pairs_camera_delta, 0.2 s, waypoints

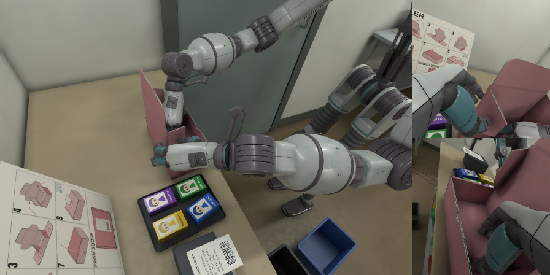R -113 -7 867, -7 66 75, -19 73 -66, 56, tips 21 20 153, 30 96 154, 5 96 154. L -96 22 654, -42 -16 89, 88 -31 36, 42, tips 21 -28 153, 30 -89 154, 6 -90 154. Base. Camera 1474, 7 -66 -75

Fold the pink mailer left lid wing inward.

R: position x=+0 y=+5 z=+6 rotation rx=-1.1 ry=-0.1 rz=+0.0 grip=-4 thumb thumb_x=+0 thumb_y=+3 thumb_z=+0 index index_x=+0 index_y=+0 index_z=+0 middle middle_x=+0 middle_y=+0 middle_z=+0 | L: position x=-8 y=-8 z=+7 rotation rx=-0.5 ry=+0.4 rz=+1.3 grip=-7 thumb thumb_x=+0 thumb_y=-7 thumb_z=-1 index index_x=+0 index_y=+4 index_z=-1 middle middle_x=+0 middle_y=+3 middle_z=+0 | base forward=+0 left=+0 turn_left=+0.0
